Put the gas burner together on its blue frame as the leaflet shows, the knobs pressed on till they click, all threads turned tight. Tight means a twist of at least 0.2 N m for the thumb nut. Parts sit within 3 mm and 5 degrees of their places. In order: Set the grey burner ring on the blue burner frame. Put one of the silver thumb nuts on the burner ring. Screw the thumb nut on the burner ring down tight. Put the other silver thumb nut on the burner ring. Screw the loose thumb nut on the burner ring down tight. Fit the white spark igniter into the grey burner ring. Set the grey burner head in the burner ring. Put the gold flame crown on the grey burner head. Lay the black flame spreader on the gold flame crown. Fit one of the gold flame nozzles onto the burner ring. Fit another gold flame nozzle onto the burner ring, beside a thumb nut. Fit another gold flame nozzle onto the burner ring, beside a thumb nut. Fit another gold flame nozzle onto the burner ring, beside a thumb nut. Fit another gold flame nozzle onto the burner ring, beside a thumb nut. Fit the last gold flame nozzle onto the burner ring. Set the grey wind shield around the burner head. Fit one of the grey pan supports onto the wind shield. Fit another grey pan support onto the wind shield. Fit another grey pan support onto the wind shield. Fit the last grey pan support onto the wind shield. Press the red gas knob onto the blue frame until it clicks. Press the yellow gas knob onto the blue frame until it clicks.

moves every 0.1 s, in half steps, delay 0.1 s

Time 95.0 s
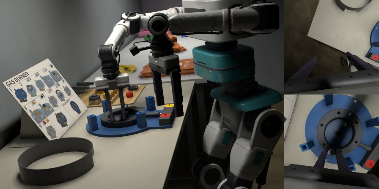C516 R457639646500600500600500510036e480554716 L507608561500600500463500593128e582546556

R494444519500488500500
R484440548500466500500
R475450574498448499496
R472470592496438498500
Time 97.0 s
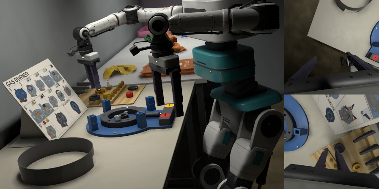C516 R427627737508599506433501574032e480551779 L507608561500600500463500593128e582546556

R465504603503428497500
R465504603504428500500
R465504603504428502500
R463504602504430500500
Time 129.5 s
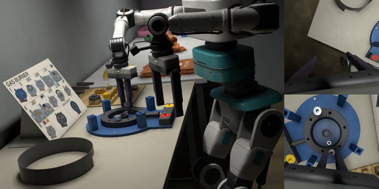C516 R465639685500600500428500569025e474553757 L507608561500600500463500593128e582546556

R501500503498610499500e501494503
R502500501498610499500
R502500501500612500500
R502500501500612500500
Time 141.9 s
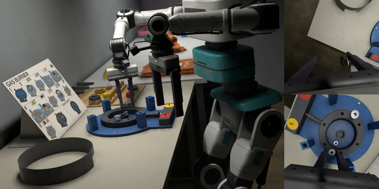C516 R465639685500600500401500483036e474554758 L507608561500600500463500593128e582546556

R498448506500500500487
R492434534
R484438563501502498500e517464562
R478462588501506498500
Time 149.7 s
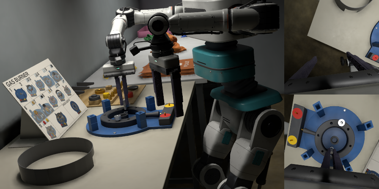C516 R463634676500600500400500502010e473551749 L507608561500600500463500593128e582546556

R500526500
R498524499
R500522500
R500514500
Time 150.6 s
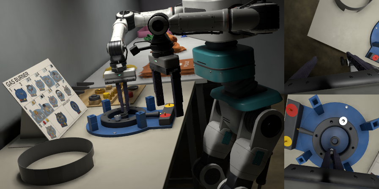C516 R463640676500600500400500502010e473554748 L507608561500600500463500593128e582546556

hold
hold
hold
R499486502
R500464500
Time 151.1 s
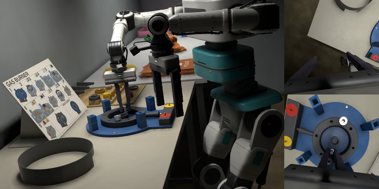C516 R463641676500600500400500502021e473555748 L507608561500600500463500593128e582546556

R493442510
R480432531
R466442555500500500540
R454468576500500500540
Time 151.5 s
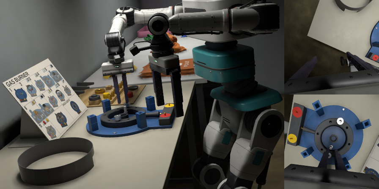C516 R461630679500600500400500502021e474549752 L507608561500600500463500593128e582546556

R450490587500500500540
R446504590501500498540
R446510590501500498540e516504559
R446514590502502501527e517504553
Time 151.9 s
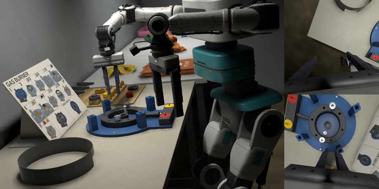C516 R450626697500600499400500502040e476549767 L507608561500600500463500593128e582546556

R447516588e519506552
R447518588
R446516590
R446516590
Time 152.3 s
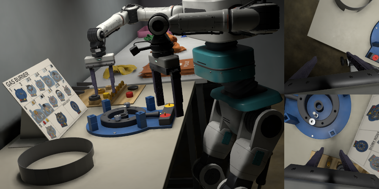C516 R439629716500600500400500503067e480550778 L507608561500600500463500593128e582546556

R447516588
R448516587
R454514576
R466512559
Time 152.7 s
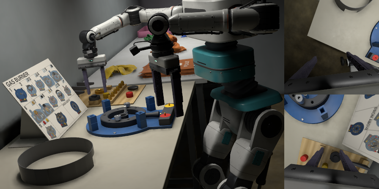C516 R427633735500600500400500503067e482553784 L507608561500600500463500593128e582546556

R481508535
R492502514
hold
hold
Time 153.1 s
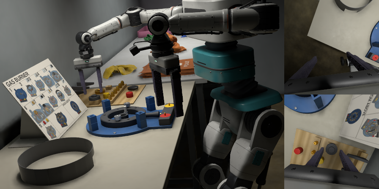C516 R422634744500600500400500503067e483555786 L507608561500600500463500593128e582546556

R499516497500498500500
R501532498
R501536498
R500528500
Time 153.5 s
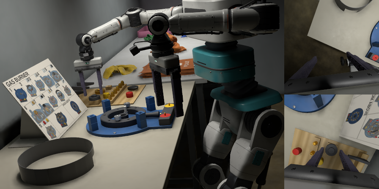C516 R422638744500600500400500502067e483556785 L507608561500600500463500593128e582546556

R500516500
hold
hold
R500500500500500500460
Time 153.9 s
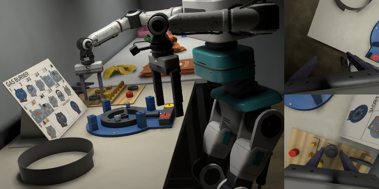C516 R422642744500600500400500502067e483558785 L507608561500600500463500593128e582546556

R500500500500500500460
R500500500500500500460
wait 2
R500500500500500500490
R500496500500500500490
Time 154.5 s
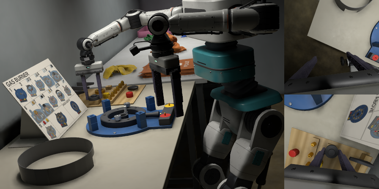C516 R422642744500600500400500502054e483558785 L507608561500600500463500593128e582546556

R500474500500500500490e500484500
R501446498e501472503
R505420487
R514410473
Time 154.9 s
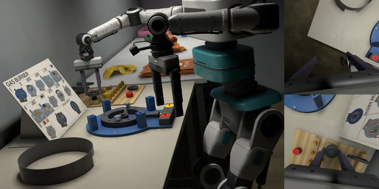C516 R422634743500600500400500502054e483555785 L507608561500600500463500593128e582546556

R525426446
R540454421
R546480407
R546496402
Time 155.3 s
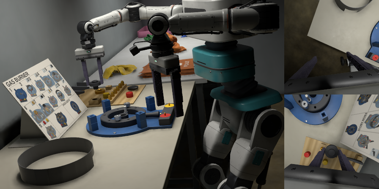C516 R429621730500600500400500502054e483549784 L507608561500600500463500593128e582546556

R548504403e481490457
R548506403e481492453
R548504403e480496446
R548504403e481496442
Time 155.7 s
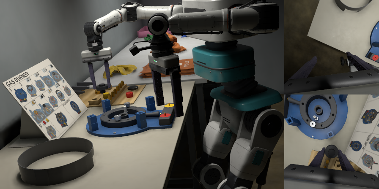C516 R439622709500600500400500502054e479547774 L507608561500600500463500593128e582546556

R548504403e484492436
R548504403
R548502403
R547504405
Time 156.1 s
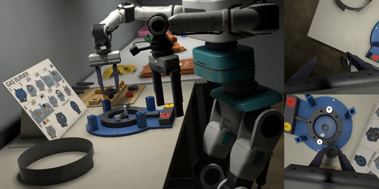C516 R450623688500600500400500502054e475546760 L507608561500600500463500593128e582546556

R545514408
R543526414
R530536441
R513536469
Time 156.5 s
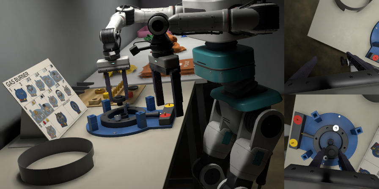C516 R460627669500600500400500502054e474548743 L507608561500600500463500593128e582546556

R504524491
hold
hold
R500498500
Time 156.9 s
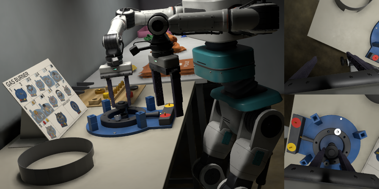C516 R461632667500600500400500502054e474551740 L507608561500600500463500593128e582546556

R500500500
R500510496498500499500
R499520491
R501526492
R500524496
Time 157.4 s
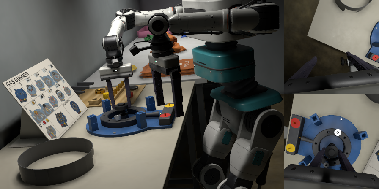C516 R461634666501600499400501502054e474552739 L507608561500600500463500593128e582546556

R500524500
R500524500
R500514500
R500504500
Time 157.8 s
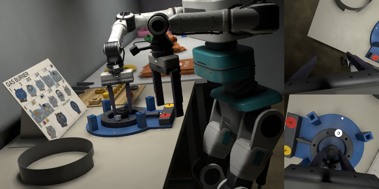C516 R461640665500600499400500502054e474555738 L507608561500600500463500593128e582546556

hold
hold
R500502500500500500511
hold
hold
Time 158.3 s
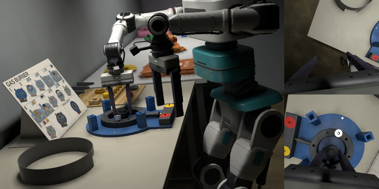C516 R461640665500600499400500502054e474556738 L507608561500600500463500593128e582546556

hold
R500486500
R499460502
R497438516500502500500
